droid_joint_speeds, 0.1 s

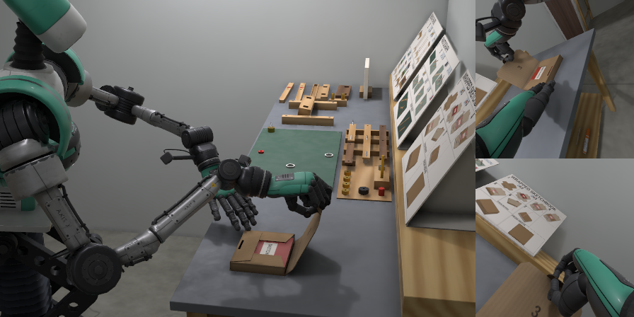R joints 28 18 -22 105 -20 -56 44, 648 -196 119, 59 -11 -80, 78 -17 60, 0, tips 18 39 106, 19 53 108, 7 45 63, -10 43 56, -22 42 51. L joints 58 45 -71 110 63 -49 -5, 451 26 5, 4 -4 -100, -43 90 -5, 30, tips 56 -104 75, 27 -143 97, 4 -153 102, -18 -145 97, -40 -123 85. Torso joints 233. Base. Camera 290 -1422 724, 13 93 -35, 99 -15 -2

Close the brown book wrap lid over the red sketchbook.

[-0.50, 0.03, -0.08, 0.36, -0.98, 0.40, 0.65, 1.00, 0.000, 0.000, 0.000, 0.000, 0.000, 0.000, 0.000, 0.000, 0.000, 0.000, 0.000, 0.000, 0.000, 0.000, 0.000, 0.00, -0.01, 0.00, -0.01, 0.00, 0.00, 0.00, 0.85, 0.000, 0.000, 0.000, 0.000, 0.000, 0.000, 0.000, 0.000, 0.000, 0.000, 0.000, 0.000, 0.000, 0.000, 0.000, 0.002, 0.000, 0.000, 0.00]
